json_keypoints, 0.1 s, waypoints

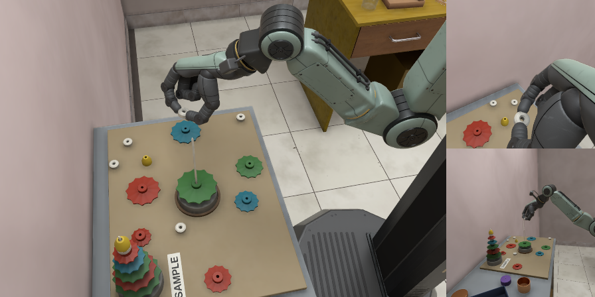R 588 -5 208, 32 31 -89, 71 -70 1, 6, tips 22 37 128, 26 71 131, 8 54 76, -14 51 68. Camera 518 529 782, -1 -62 -79, -100 2 0
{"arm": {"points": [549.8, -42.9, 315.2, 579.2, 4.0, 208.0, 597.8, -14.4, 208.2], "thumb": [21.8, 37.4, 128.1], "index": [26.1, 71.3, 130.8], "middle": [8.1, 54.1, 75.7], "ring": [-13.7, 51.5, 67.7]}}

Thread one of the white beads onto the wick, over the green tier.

{"arm": {"points": [533.2, 5.2, 345.4, 561.8, 51.8, 238.1, 576.7, 38.4, 238.1], "thumb": [24.0, 51.1, 122.3], "index": [27.2, 57.6, 123.5], "middle": [8.2, 53.4, 76.3], "ring": [-13.6, 50.7, 68.2]}}
